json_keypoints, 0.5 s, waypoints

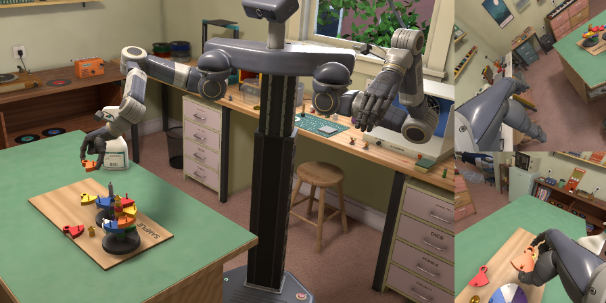R 443 -513 196, 36 -13 -92, -35 -94 0, 40, tips 15 10 124, 15 84 125, 7 45 63, -10 42 56, -22 42 51. L 373 339 437, 2 -5 -100, -92 38 -4, 96, tips 15 12 123, 21 -106 124, 4 -106 125, -13 -107 122, -28 -104 102. Base. Camera 1634 304 885, -87 -25 -42, -29 96 3
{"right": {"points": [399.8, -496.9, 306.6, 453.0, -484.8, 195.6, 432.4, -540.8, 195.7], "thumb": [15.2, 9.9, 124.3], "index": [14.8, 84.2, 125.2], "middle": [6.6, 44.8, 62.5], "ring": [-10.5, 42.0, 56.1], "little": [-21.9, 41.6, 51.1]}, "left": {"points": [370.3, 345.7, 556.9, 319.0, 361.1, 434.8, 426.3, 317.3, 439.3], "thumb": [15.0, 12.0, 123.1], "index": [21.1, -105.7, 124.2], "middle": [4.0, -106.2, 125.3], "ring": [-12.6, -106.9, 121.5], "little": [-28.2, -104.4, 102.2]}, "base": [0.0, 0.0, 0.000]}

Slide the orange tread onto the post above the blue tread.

{"right": {"points": [458.1, -377.7, 296.1, 505.1, -395.1, 184.8, 472.8, -425.7, 184.8], "thumb": [15.8, 21.1, 123.9], "index": [15.6, 73.8, 125.0], "middle": [6.6, 44.3, 62.8], "ring": [-10.1, 41.5, 56.5], "little": [-21.2, 41.2, 51.1]}, "left": {"points": [370.3, 346.5, 556.6, 319.0, 362.1, 434.6, 426.3, 318.2, 439.0]}, "base": [-0.1, 0.1, 0.000]}
